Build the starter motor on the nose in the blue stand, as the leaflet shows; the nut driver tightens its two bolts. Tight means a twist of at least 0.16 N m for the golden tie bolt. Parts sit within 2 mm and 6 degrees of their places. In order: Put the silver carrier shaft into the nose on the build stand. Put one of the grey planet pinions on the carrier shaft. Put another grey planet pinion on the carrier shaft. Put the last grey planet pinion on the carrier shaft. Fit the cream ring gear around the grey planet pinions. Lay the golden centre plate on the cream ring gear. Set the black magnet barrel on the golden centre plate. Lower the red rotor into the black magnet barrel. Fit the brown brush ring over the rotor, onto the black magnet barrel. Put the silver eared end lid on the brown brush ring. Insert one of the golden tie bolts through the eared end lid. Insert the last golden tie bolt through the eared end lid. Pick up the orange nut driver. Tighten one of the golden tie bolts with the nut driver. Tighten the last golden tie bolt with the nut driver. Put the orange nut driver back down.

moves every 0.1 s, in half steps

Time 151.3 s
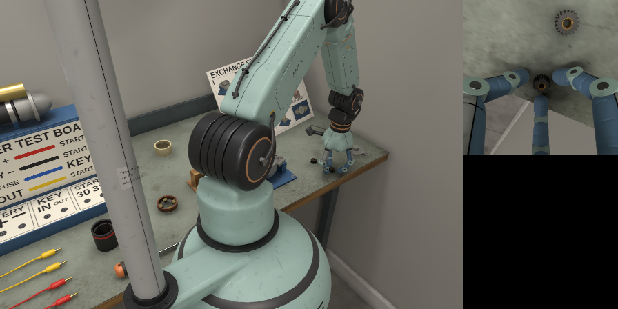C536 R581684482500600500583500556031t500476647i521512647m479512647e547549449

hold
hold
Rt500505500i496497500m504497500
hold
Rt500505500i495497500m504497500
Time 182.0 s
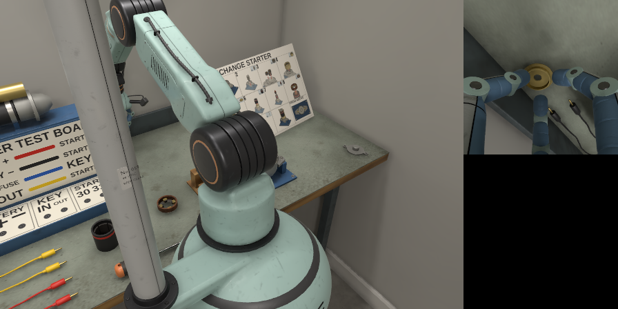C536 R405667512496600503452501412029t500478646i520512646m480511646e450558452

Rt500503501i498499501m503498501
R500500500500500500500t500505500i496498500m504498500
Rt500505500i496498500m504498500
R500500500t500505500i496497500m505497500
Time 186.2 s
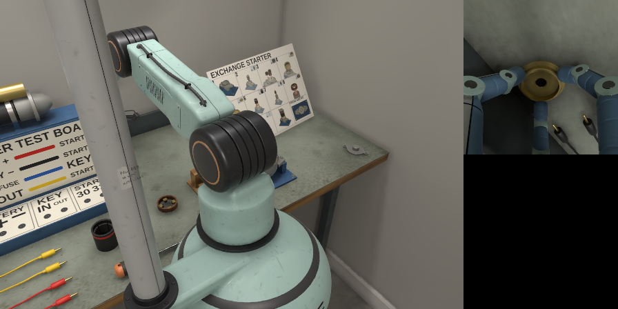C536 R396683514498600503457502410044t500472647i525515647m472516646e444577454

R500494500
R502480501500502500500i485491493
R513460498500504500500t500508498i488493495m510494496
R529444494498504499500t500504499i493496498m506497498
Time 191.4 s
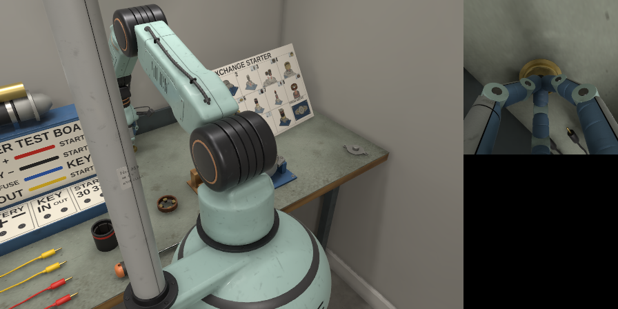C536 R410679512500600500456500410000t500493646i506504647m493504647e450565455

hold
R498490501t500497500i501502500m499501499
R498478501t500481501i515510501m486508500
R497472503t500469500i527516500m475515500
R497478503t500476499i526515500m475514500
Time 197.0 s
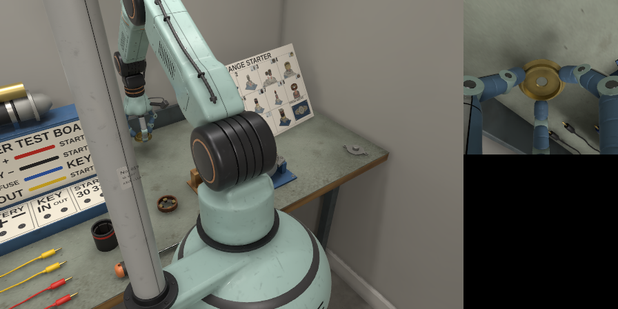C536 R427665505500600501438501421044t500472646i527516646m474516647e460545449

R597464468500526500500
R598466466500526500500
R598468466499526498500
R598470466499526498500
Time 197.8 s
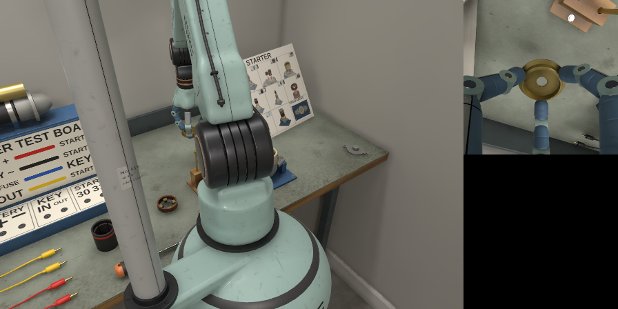C536 R470652490500600501413500451044t500472646i527516646m474516647e483522437

R600480467498526499500
R600482465500526500500
R600484465501524498500
R602486466499526498500
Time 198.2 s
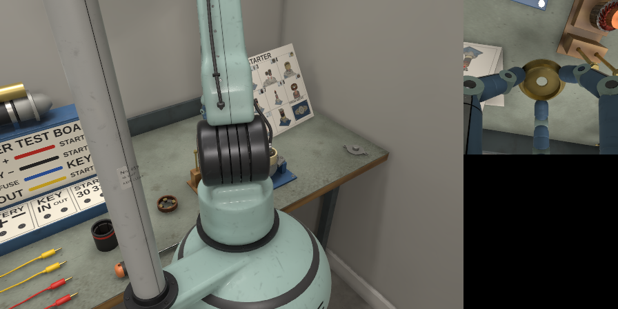C536 R492648483500600501405500469044t500472646i527516646m474516647e493516431

R600488467499526498500
R600492465499524498500
R593498469501522498500
R583504473500520500500
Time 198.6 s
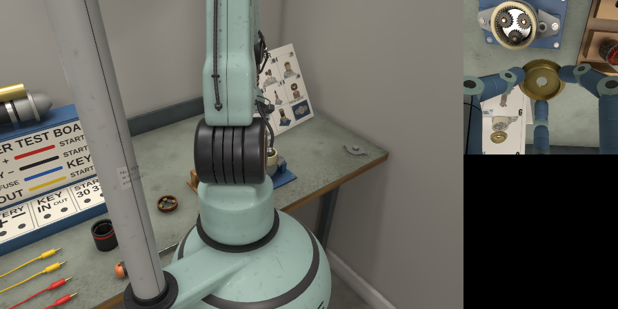C536 R513646476500600501401500487044t500472646i527516646m474516647e502513427

R569510477498518499500
R554518481499516498500
R538524486499512498500
R518526495501506498500
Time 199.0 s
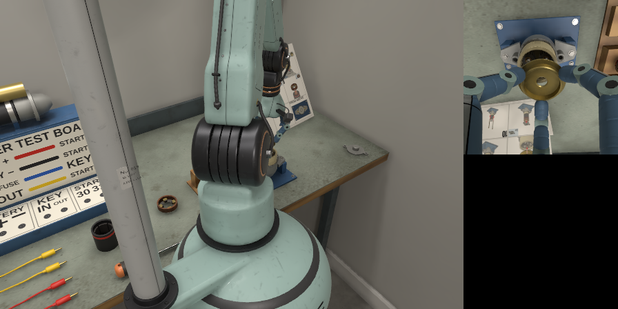C536 R525650472500600500400500499044t500472646i527516646m474516647e508515429

R507522498
hold
hold
hold
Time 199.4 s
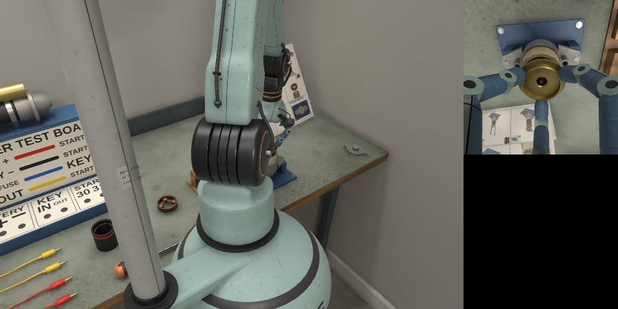C536 R526653471501600500400501500044t500472646i527516646m474516647e509516431

R499502502
R501504504498500499500i485493494
R501506502
R502506501
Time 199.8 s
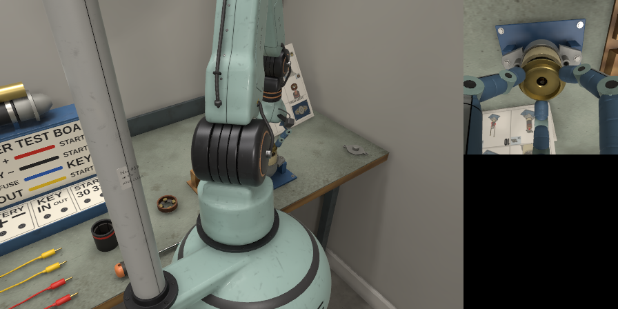C536 R526653472501600500400501499044t500472646i527516646m474516647e509517432

R500508500
R499510502
R499510502
R500508500
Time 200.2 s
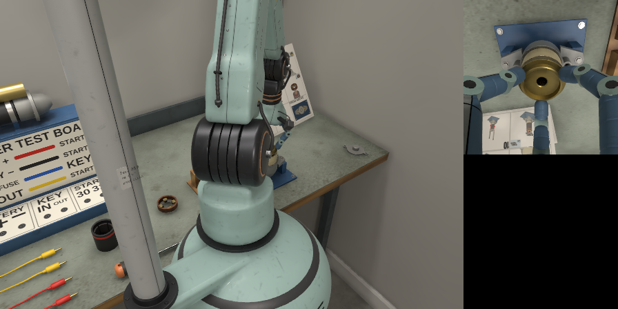C536 R526655472501600500400501500044t500472646i527516646m474516647e509518433

R501508498
R501510498
R500508500
hold
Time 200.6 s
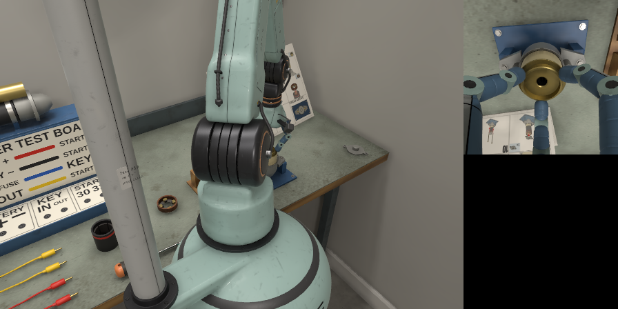C536 R526657472501600500400501500044t500472646i527516646m474516646e510519435

hold
R500498500t500506498i488495496m511495496
R500496500t500502499i496498499m504498499
R500492500t500499500i501500500m499501500
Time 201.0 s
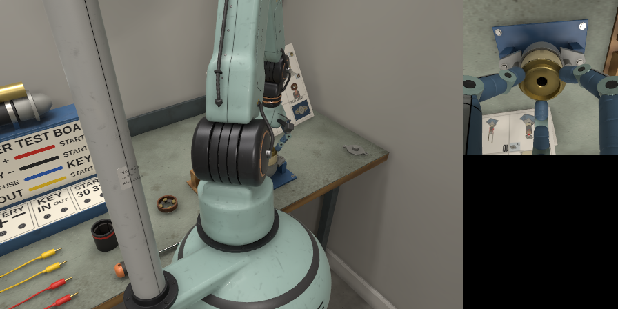C536 R526657472501600500400501500044t500471646i527516646m474516647e510519435

R500486500t500497500i503502500m497502500
R500480500t500495500i505503500m495502500
R500476500499500502500t500486500i511506500m489506500
R494470500i509504500m491505500
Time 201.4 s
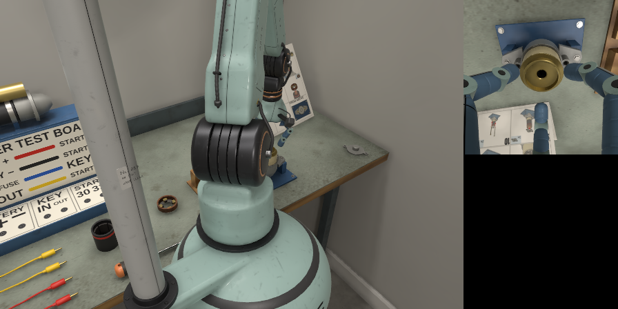C536 R526652472500600500400500500062t500461646i534520646m466520647e509516431

R484466499500498500500i506503500
R459468496500494500500m497501500
R432474490500492500500
R412480488500490500500
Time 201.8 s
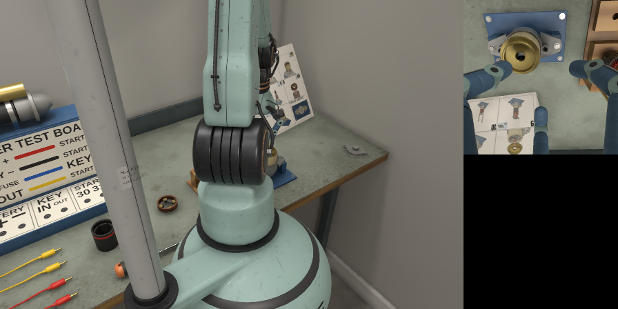C536 R515646470501600500400501495071t500456646i538522646m462522647e503512425

R400486487500488500500
R392494485499488502500
R391498482499488502500
R390502476499488502500
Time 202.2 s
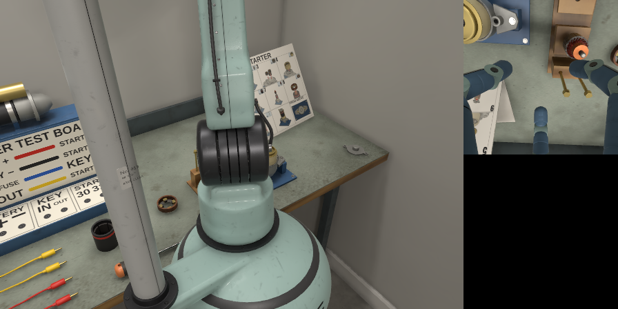C536 R492644466501600500401501486071t500456646i538522646m462522647e494510419

R393504472499488502500
R395506467499488502500
R395508460499488502500
R399510453499488502500
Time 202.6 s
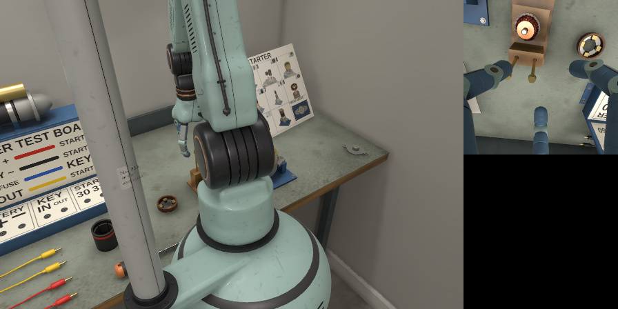C536 R470646459501600500403501477071t500456646i538522646m462522647e486510416

R401512448499488504500
R404514442499488504500
R410516438499488502500
R416518433499488502500
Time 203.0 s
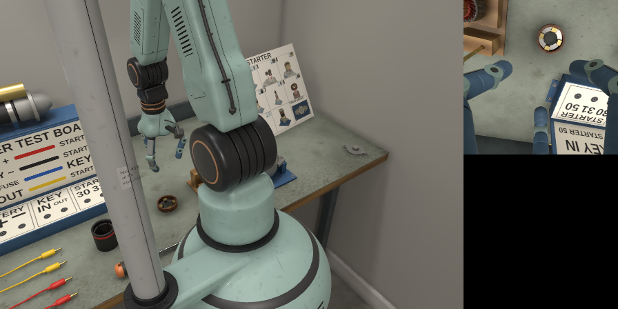C536 R450649446501600501405501468071t500456646i538522646m462522647e478510414

R417518427499488502500
R423520423499488502500
R425522421498488501500
R430524419498488501500
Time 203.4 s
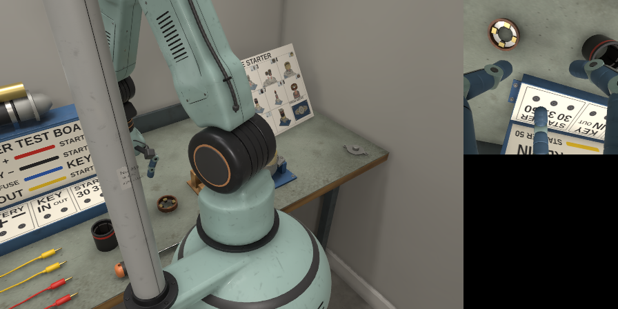C536 R434653429501600500408501460071t500456646i538522646m462522647e468513410

R434526420499488502500
R442526428499490502500
R449526435498490501500
R460528446498492501500
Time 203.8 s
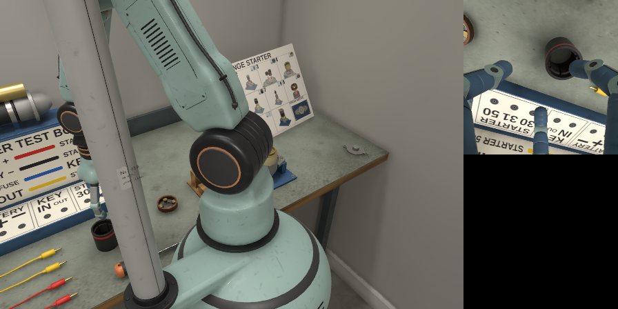C536 R422658414501600501412501453071t500456646i538522646m462522647e457516405

R469528457498494501500
R479526471499494502500
R487522481499496502500
R494514492
